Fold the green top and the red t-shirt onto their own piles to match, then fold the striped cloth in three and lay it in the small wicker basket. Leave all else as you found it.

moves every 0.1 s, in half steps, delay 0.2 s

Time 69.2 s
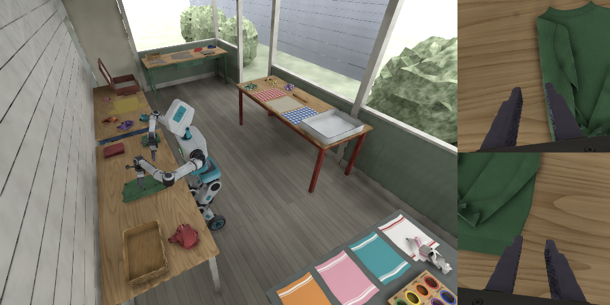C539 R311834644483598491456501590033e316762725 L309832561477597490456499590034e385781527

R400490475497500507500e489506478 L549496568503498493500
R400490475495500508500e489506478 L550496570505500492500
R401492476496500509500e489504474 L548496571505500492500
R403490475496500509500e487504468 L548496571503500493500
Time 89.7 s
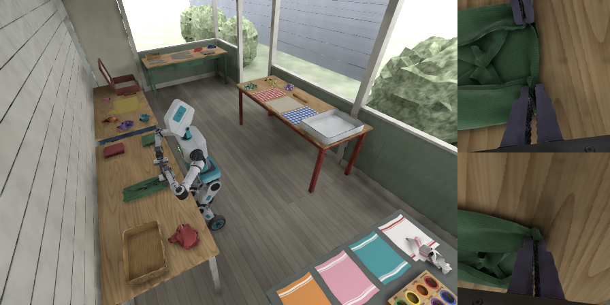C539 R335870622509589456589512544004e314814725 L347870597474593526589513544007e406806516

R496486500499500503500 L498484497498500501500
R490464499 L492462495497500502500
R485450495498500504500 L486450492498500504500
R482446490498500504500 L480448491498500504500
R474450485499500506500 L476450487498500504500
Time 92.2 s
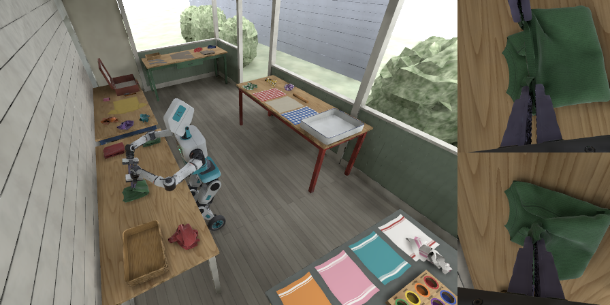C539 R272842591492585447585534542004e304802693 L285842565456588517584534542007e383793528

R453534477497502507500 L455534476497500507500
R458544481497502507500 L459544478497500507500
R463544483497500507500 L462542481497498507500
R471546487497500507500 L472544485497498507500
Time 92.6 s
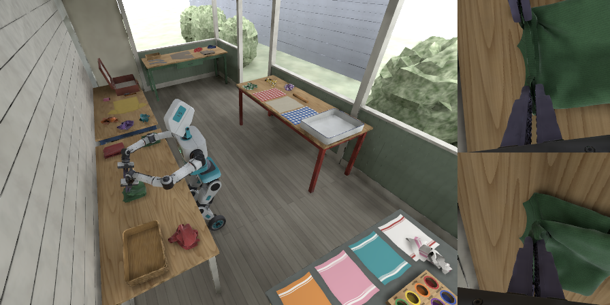C539 R262848586490583446583537541004e305803687 L275848560454587516583537541007e379795532

R478546490497502507500 L479546489497500507500
R486548492497502507500 L486550492496500505500
R490546495499500506500 L491546496496500505500
R494528499 L496528498
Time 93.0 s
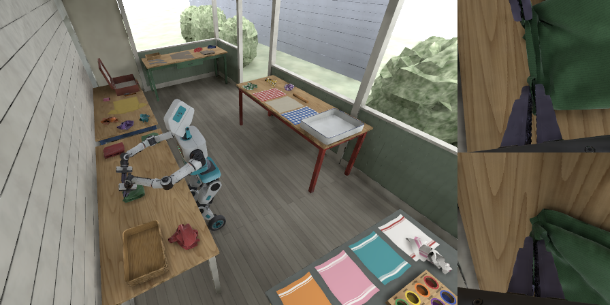C539 R255858583486582444582541540004e306807683 L268858557450585514582541540007e376800536

hold
R500500500
hold
hold
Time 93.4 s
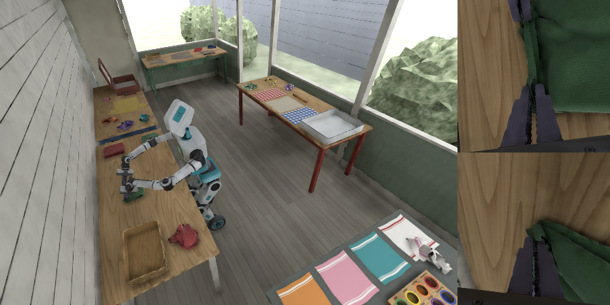C539 R254864582484581444581543540004e307810682 L267864556448584513581544540007e376804537

hold
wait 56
R493500497 L495500496
R487500494500500500510 L491502494
R490500495500500500504 L492500495
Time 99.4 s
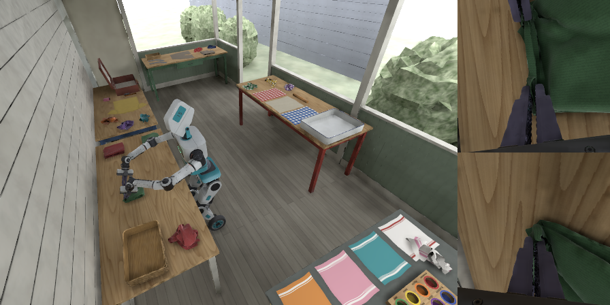C539 R254864582484581444581543540004e307810682 L267864556448585513581544540007e376803536

R494500499498500501509 L498500497500500500506
hold
L500500500
hold
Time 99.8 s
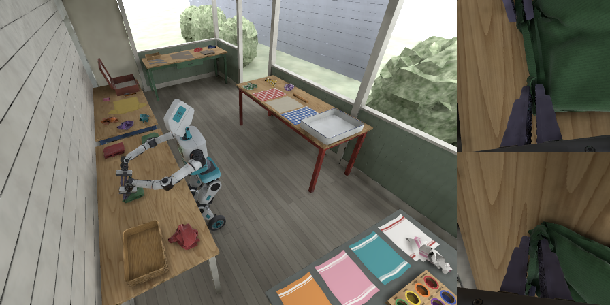C539 R252864581484581443581544540014e307810680 L266864555448585513581544540007e375804538

hold
hold
R500500500502500499507 L500500500500500500507
hold
R500498500500500500506 L500500500500500500506
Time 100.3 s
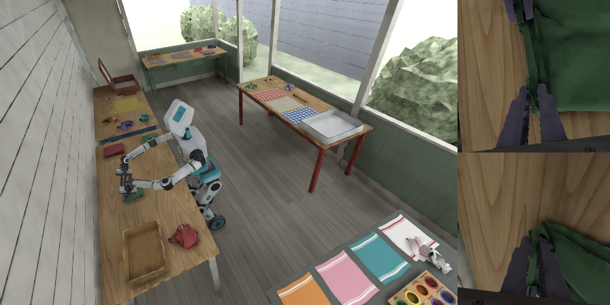C539 R252864581484581443581544540020e307810680 L266864555448585513581544540020e375804538

hold
L497498499
R492500495 L491498496
R485500491 L483500492
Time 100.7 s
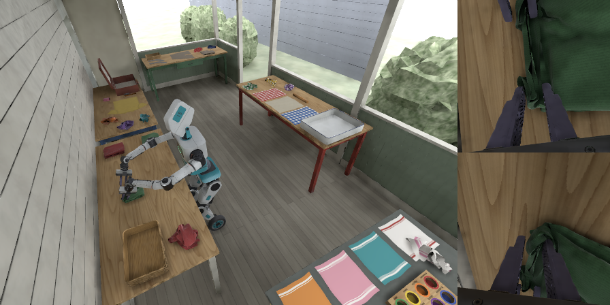C539 R252864582484581443581543540026e307810680 L266864555448585513581544540026e375804538

R481500488 L480502491
R480502491 L480500491
R480500491 L479500489
R482500490 L479500489
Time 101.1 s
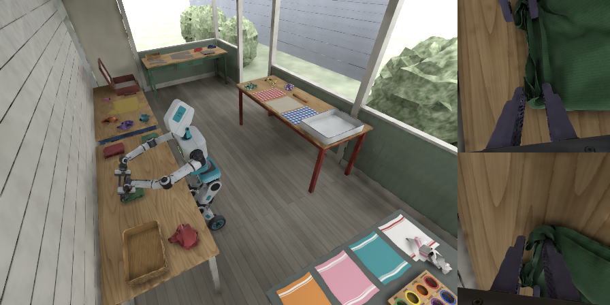C539 R249864580485581443581543540026e308809676 L263864554448585513581543540026e373803541

R480500491 L479500489
R481496493501500502503 L482496490500498500503
R491474496 L491474494
R499450503500502500504 L502450496498500501504
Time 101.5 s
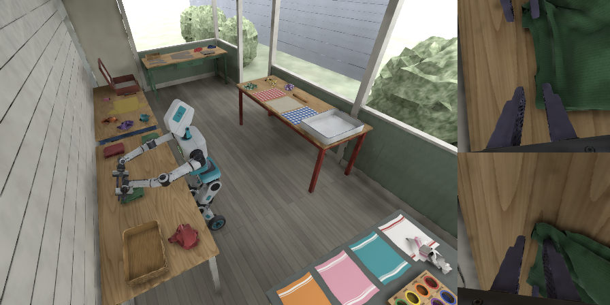C539 R245864578485581443581543540026e310806668 L258864552448585513581543540026e368803548

R502438508 L508438498
R506440510501498502513 L514440496502498499506
R525450522507494500500 L544450487507488493500
R548460536513490502510 L577462476512478485506e551476426
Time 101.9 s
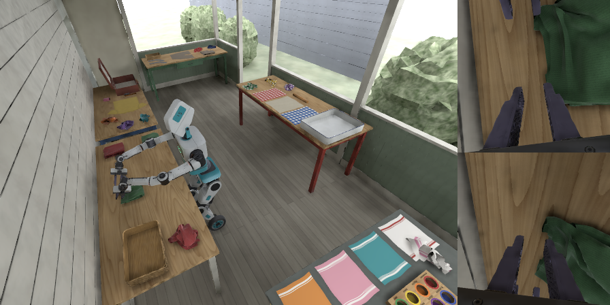C539 R244855578484581444581543539030e309802669 L258855551448584512581544540030e368799547

R559466543515486502500 L594466470517474482500
R560470545516486499510 L596468474519474481506
R558468544518486498500 L596468474518474480500
R558466544516486499510 L596468474518474480506
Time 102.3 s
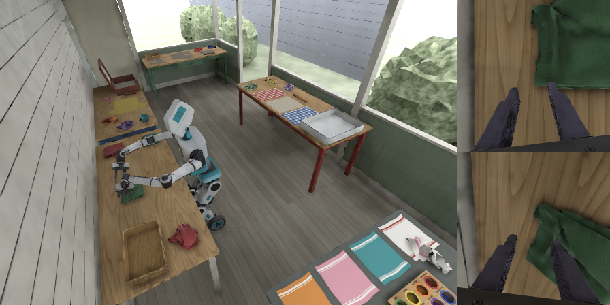C539 R254845586487586450577541550059e305798682 L274845546454588513576532556048e381793529

R560466545516486499500 L596466474516472481500
R559466543516486499510 L596466474516472481506
R559468543518486498500 L595466475518474480500
R554470542516488499500 L589468476518476480500
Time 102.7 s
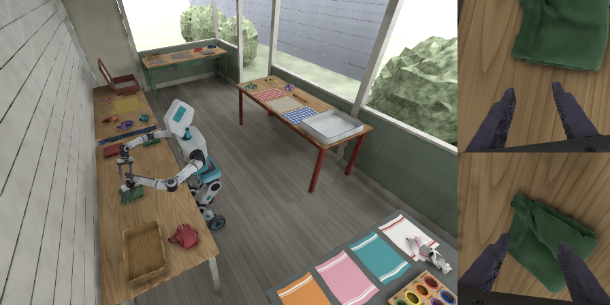C539 R265838595490590459572535560070e304795689 L292838540462592515568516572054e391791522

R535480526512492500500 L557480486510484487500e534484484
hold
hold
hold
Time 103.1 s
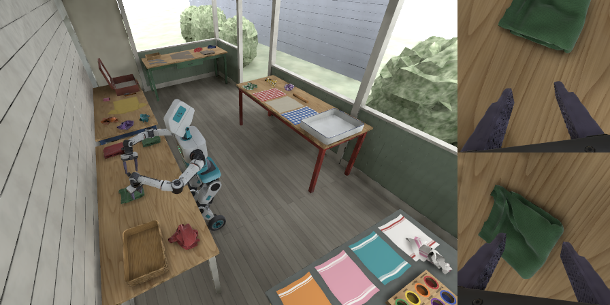C539 R276832603492594468567529569080e303790693 L310832535471594519555501583060e402788516

hold
hold
R500498500
L500500500
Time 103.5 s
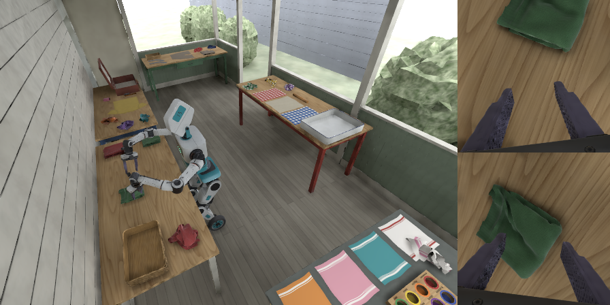C539 R276832603493595468566528569080e303790692 L310832536471594519555500583060e402788516

R502498499
hold
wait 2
R498508489503486505505 L514498501500504500500
R497518476508472509510 L529496501499506498497
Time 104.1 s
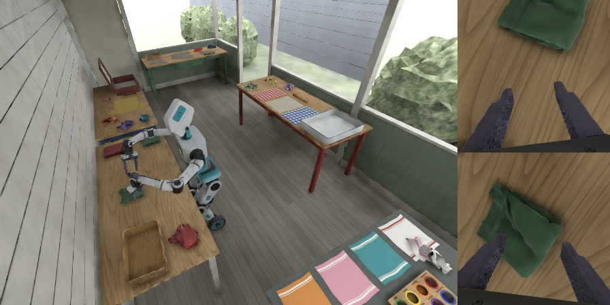C539 R276832603493595468567528569080e303789692 L310832536471594519555500583060e402788516

R498520471510466513500 L535494500499508498500
R498520471511466514515 L534494502499508498500
R497520472511468514500 L535496504498508497500
R497518472510468513505 L534496502498508497497
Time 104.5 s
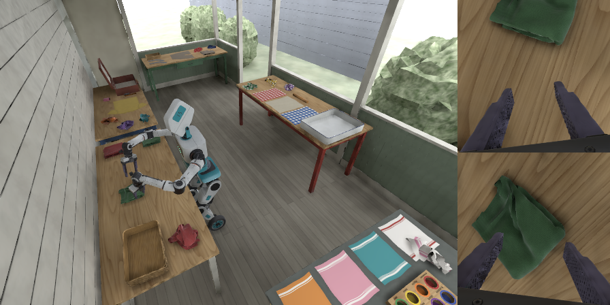C539 R276836597492596473546527584095e304789684 L317831536473594519560501580057e407788514

R497518472510468513500 L533496503499508498500
R497518472510468513504 L534496502499508498500
R497518472510468513500 L534496502498508497500
R497520472510466513505 L534494502498508497497
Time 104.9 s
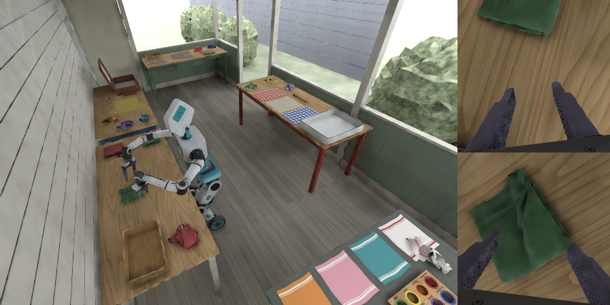C539 R275840592489597478525524594104e305788677 L323830536475595519564501577054e410788512

R497520472510466513500 L533494503499508498500
R497518472510468513505 L533494501501508497500
R496518470509468515500 L534496502500508496500
R496520470509468515505 L534496502498508497497
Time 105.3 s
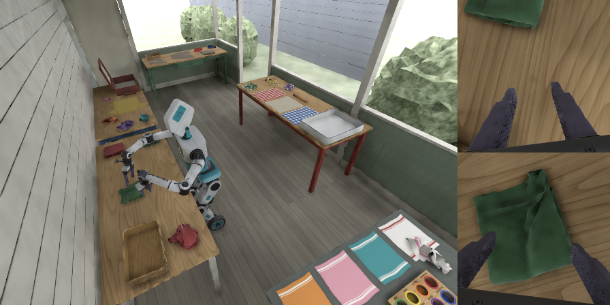C539 R274844585485597484495516599114e309788666 L331829537478596520569501573051e416788511

R497520472510468513500 L534496502499508498500
R497518472510468513505 L534496502499506498500
R497518472510468513500 L534496502499506498500
R497520472509470511500 L532494502499508498500
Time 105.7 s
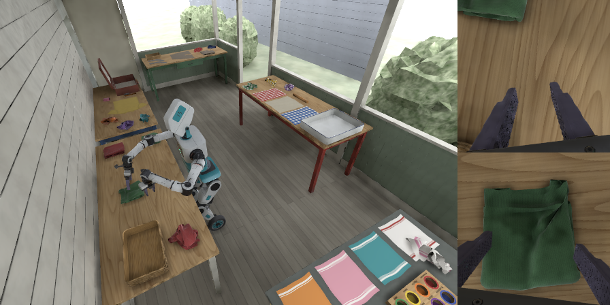C539 R273848578479597487470506595124e312789658 L339828537481596520573500569048e421787509

R498534482505482509500 L519496500
R499550494502494503500 L506500501499502498500
R498558501
R500554500
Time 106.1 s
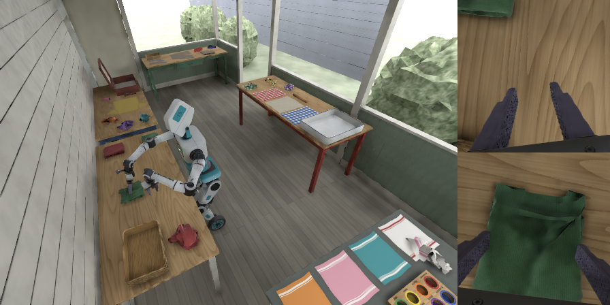C539 R273856574475596488456500590124e315792653 L343827537482596520575500566048e424787509

R502538499
R502522499
R500514500
R500514500
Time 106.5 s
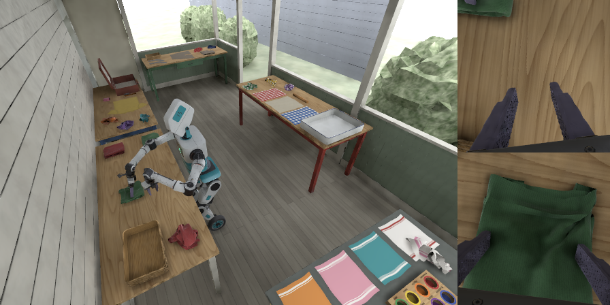C539 R273864574475596488456500590124e316795653 L343827538483597519575500566048e424787509

R500514500
R498512501
R498508501
hold
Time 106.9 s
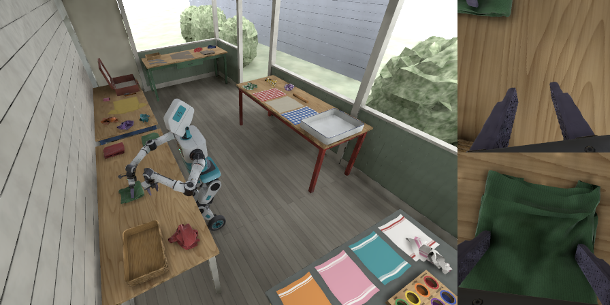C539 R273867574475596488456500590124e316797653 L343827538483597519575500566048e424787509

hold
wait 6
R508504505502502499500
R517504508501506497500
R521504511502510496500
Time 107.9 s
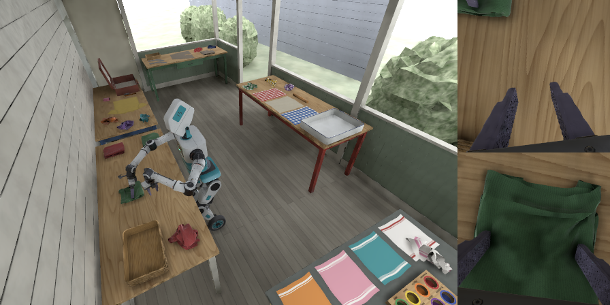C539 R274867575475596488457500590124e316797653 L343827538483597519575500566048e424787509

R522504512502512496500
R522502512501514494500
R522502512501514494500
R522502512501516494500
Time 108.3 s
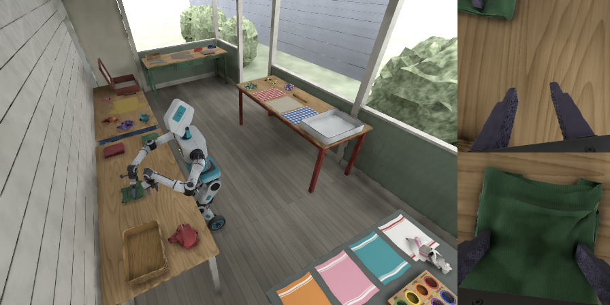C539 R277868577476597491463500593124e315797654 L343827538483597519575500566048e424787509

R523504514502518496500
R523502514502520496500
R523502514501522494500e498512501
R522502512501524494500e499510503 Le502494499
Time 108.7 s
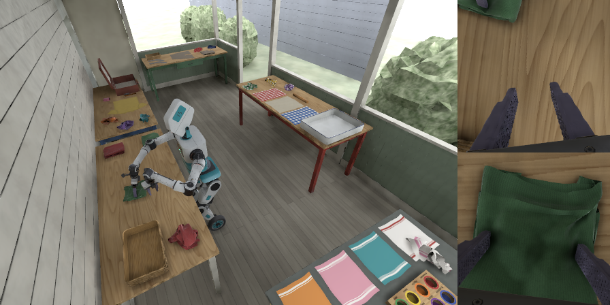C539 R282868579478597494475500597124e314797656 L343827538483597519575500566048e424787509

R520504514501524494500
R523502514501524494500
R523504514501526494500
R523504514500528496500
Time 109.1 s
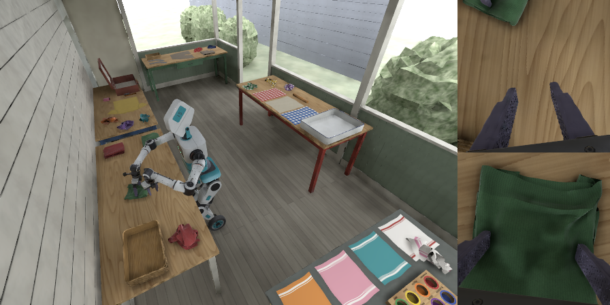C539 R286868582480598498492500600124e314798656 L343827538483597519575500566048e424787509

R523502514500528496500
R521502515501528494500
R523504514501530494500
R523504514500530496500
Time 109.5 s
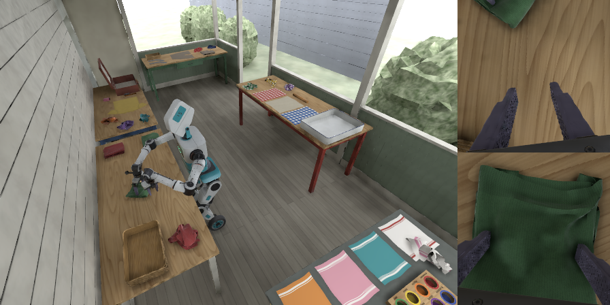C539 R290868584483599502512500599124e313799658 L343827538483597519575500566048e424787509

R524502516500530496500
R524502516499532494500
R524504516499534494500
R523504514500534496500
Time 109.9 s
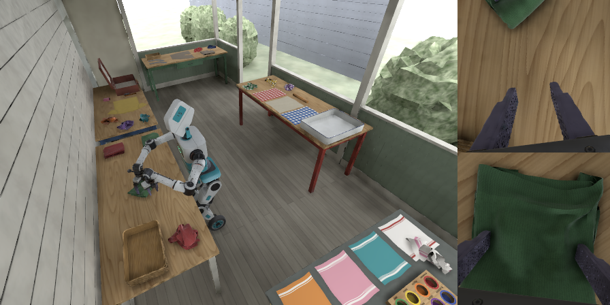C539 R295868587487599504534500594124e313800659 L343827538483597519575500566048e424787509

R522502512498532497500
R515502509499520498500
hold
R501502502502502499500
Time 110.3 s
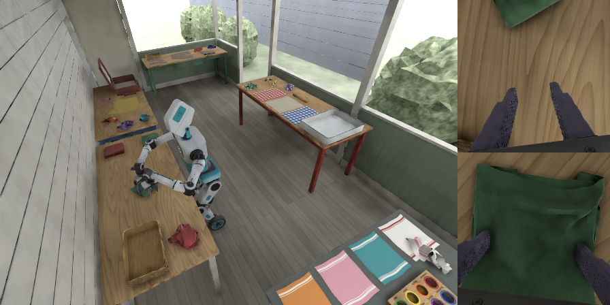C539 R300868590491599505554501584124e312801661 L343827538483597519575500566048e424787509

hold
hold
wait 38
R508502505500512500500
R512502509500524500500
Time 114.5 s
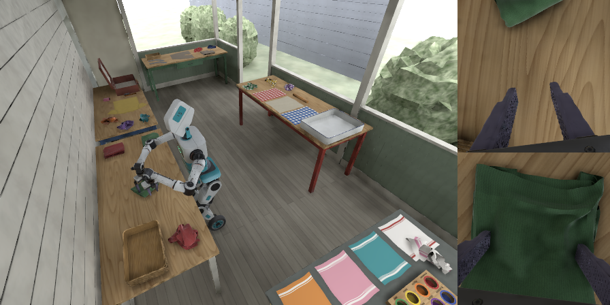C539 R300868590491599506556500583124e312801661 L343827538483597519575500566048e424787509

R515502509500528500500
R515502509502528499500
R515502509502528499500
R517502508500528500500
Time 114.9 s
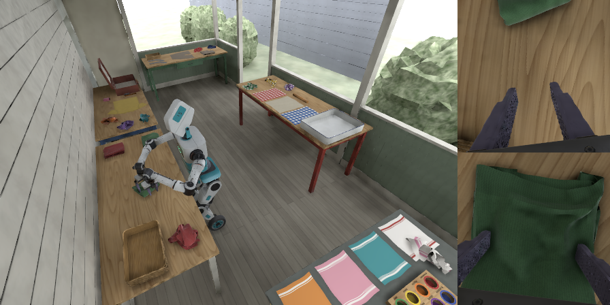C539 R302868591492599507566501575124e311802662 L343827538483597519575500566048e424787509

R517502508500528500500
R516502507500528500500
R516502507499530498500
R515502509499530498500
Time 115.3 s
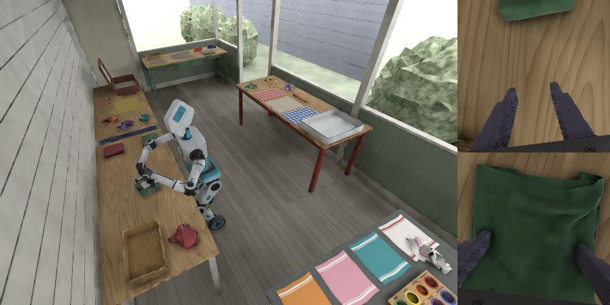C539 R306868593493599509582500558124e311803663 L343827538483597519575500566048e424787509

R515502509502528499500
R517502508502528499500
R517502508500528500500
R515502509500528500500
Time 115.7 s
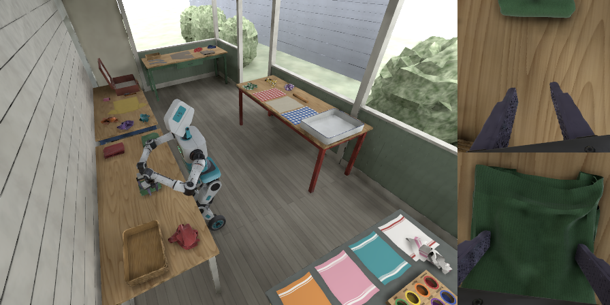C539 R308868595496599509591500541124e311804664 L343827538483597519575500566048e424787509

R516502507500528500500
R516502507502530499500
R516502507502530499500
R516502507500528500500e501516506
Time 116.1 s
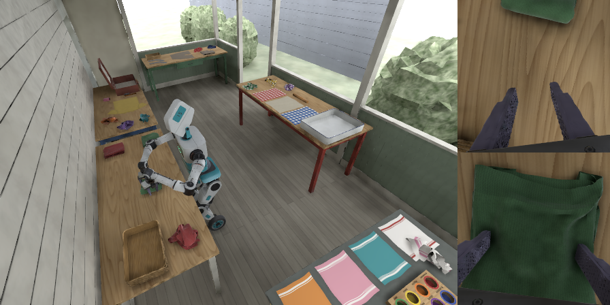C539 R312868596497599510598500522124e311805665 L343827538483597519575500566048e424787509

R517502508500528500500
R517502508500528500500
R516502507500528500500e497498507
R516502507502530499500e494484506
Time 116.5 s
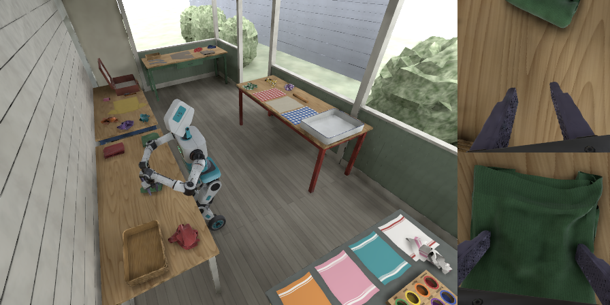C539 R315868598500599510600500501124e311807666 L343827538483597519575500566048e424787509

R515500505502530499500
R516502507500528500500
R518502506499528498500
R518502506499528498500
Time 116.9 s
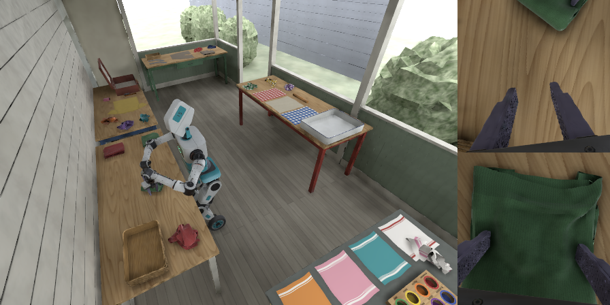C539 R319868599502599511597500477124e310806667 L343827538483597519575500566048e424787509

R516502507500528500500
R515502505502528499500
R515502505502528499500
R515502505500530500500
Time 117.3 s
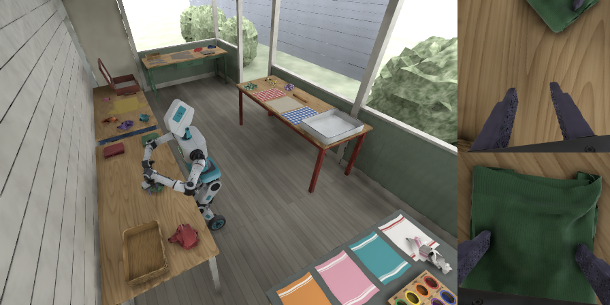C539 R322868600504599509592500460124e310807669 L343827538483597519575500566048e424787509

R516502507500530500500
R516502507500528500500
R517502504500528500500
R515502505502528499500
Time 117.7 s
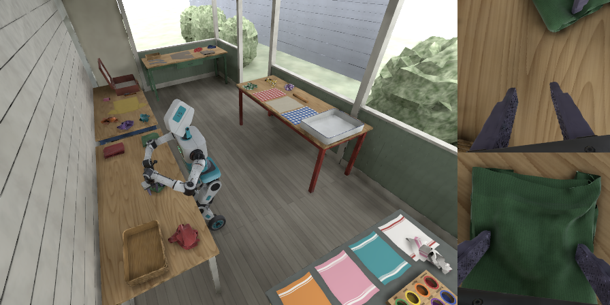C539 R325868601506599508581500442124e310808670 L343827538483597519575500566048e424787509

R515500505502528499500
R515502505500530500500
R515502505500530500500
R515502505500528500500
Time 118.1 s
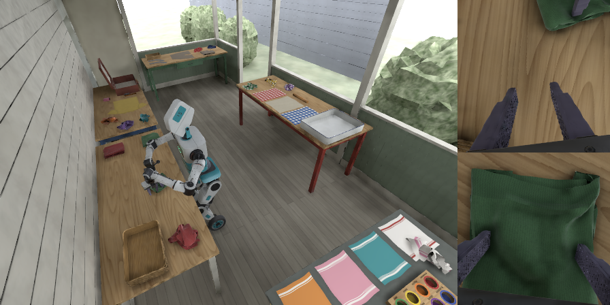C539 R328868602508599507568500426124e310810671 L343827538483597519575500566048e424787509

R514500503500528500500
R514500503500526500500
R508502502500516500500
R503502501
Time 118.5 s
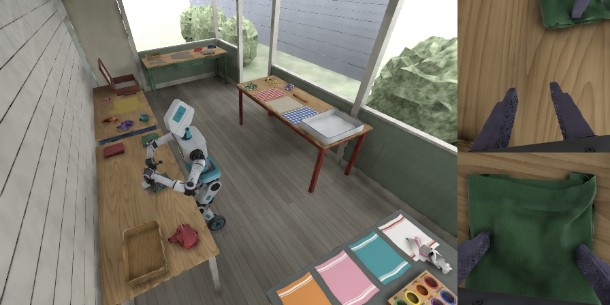C539 R332868603509599505548500412124e310812673 L343827538483597519575500566048e424787509

hold
hold
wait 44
R500502500502506499500
R500502500502512499500
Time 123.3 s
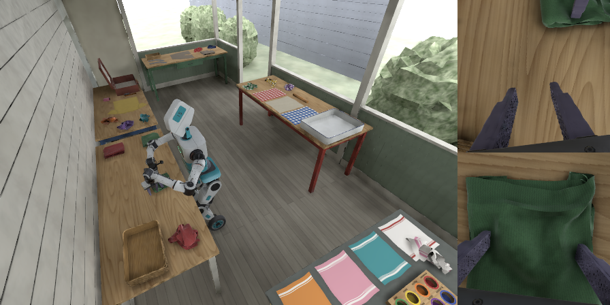C539 R332868604509600504544500410124e310812673 L343827538483597519575500566048e424787509

R502502499500514500500
R502502499500514500500
R499500498500516500500
R499500498500514500500
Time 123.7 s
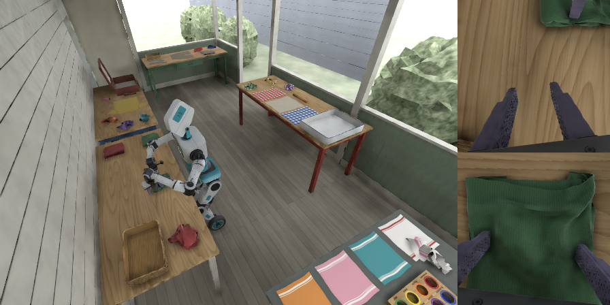C539 R333868603510599504536500407124e310813673 L343827538483597519575500566048e424787509

R500502500500508500500
R500502500
hold
hold
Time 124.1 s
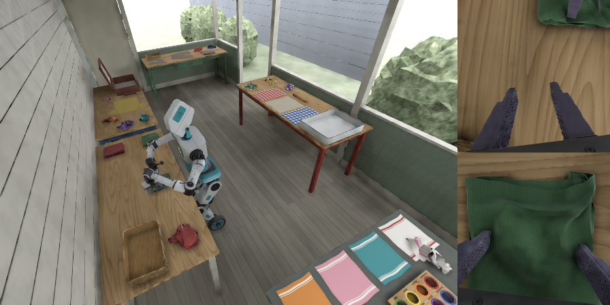C539 R333868603510599503530500405124e310813674 L343827538483597519575500566048e424787509

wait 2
R500476500e491470501
R500450500e487452498
R500438500e490450495
R500440500499498498494e490446499
R492458502494486499500e490460511 L494502509502502499500
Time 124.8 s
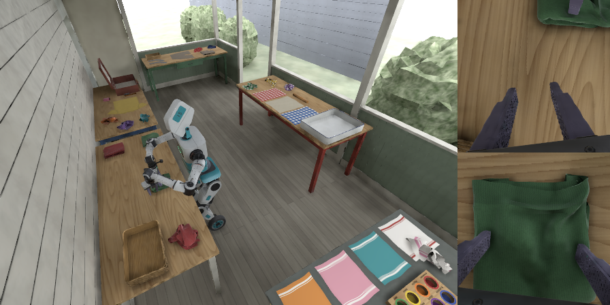C539 R333861603510599503530500405124e308807673 L343827538483597519575500566048e424787509

R483480506489474502489 L490506518503504498500
R478490506487468501500 L486508523505506497500
R476490507486468499494 L488506522503504498500
R478490506486468499500 L488506522503504498500
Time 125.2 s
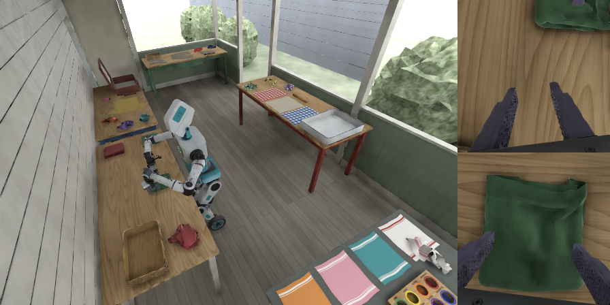C539 R330853604509600498545494411113e306800678 L341828541485596522577498564048e421787510

R478490506487468501495 L488508522503506498500
R480490505487468501500 L486508523505506497500
R481490507488468500494 L488506522505504497500
R479490508488468500500 L488506522503504498500
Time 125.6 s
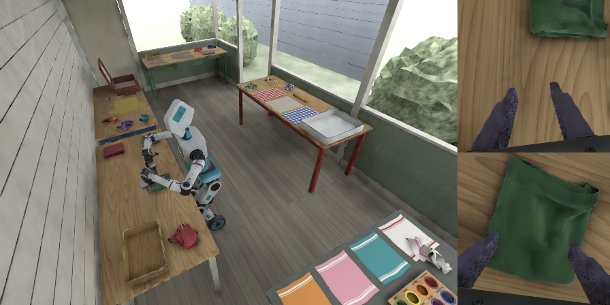C539 R325851606511599490565485426102e305800685 L339830545487596525579494561048e416788511

R479488508487468501495 L486508520503506498500
R479488508487468501500 L485508521503506498500
R481490507487466501494 L488506522503504498500
R481490507487466501500 L488506522503504498500
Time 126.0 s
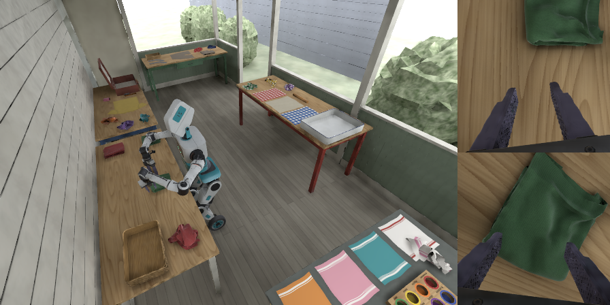C539 R321849607513598484579480443091e304800690 L336831550490595528581491558048e413788511

R481490507487468501495 L488506522503506498503
R479488508486468499500 L486508523503506498500
R480488510486468499494 L488508522503504498500
R479488508487468501500 L488506522505504497500
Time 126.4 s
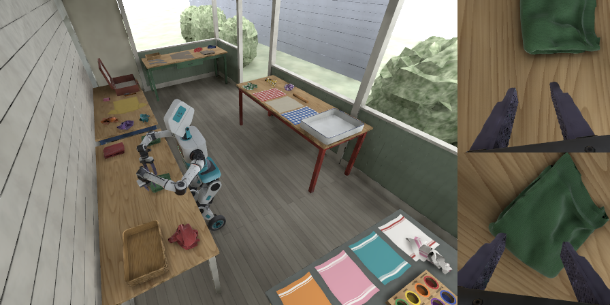C539 R317847609517596478591476466080e304801696 L333833554493595531583488554048e408789513

R483488506487468501495 L488506522505506497500e481500507
R481490507487468501500 L488508522503506498500e481500507
R480490510487468501494 L488506522503504498500e481500507
R482490509488466500500 L486506520503504498500
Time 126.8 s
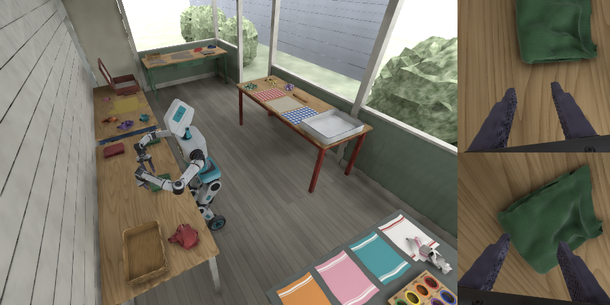C539 R312844611523593473596474492069e305802700 L331834559496594534585485551051e403790515

R482488509487466501495 L486506520503504498500
R482488509487468501500 L488508522503506498500
R480488510487468501494 L488506522503506498500
R480488510487468501500 L488506522505504497500
